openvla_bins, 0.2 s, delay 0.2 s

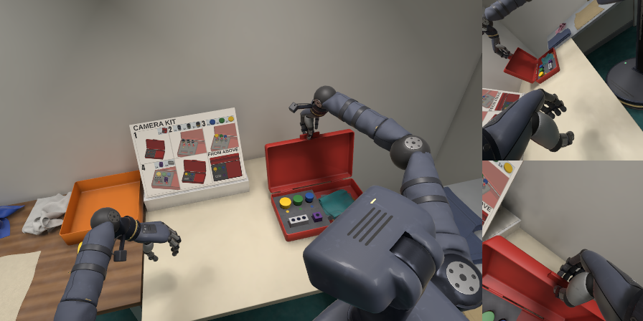R 256 -101 1193, 10 81 58, -20 -55 81, 17, tips 15 31 124, 21 63 126, 4 63 125, -12 63 121, -28 65 110. L -232 284 936, 7 76 65, -93 29 -24, 41, tips 15 -19 124, 21 -75 125, 4 -75 125, -13 -74 122, -27 -77 110. Base. Camera 977, -7 -76 -64

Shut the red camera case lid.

130 134 117 139 126 129 46 128 128 128 128 128 128 128 128 128 128 128 128 128 128 128 128 128 128 128 128 128 109 128 128 128 128 128 128 128 128 128 128 128 128 128 128 128 128 128 128
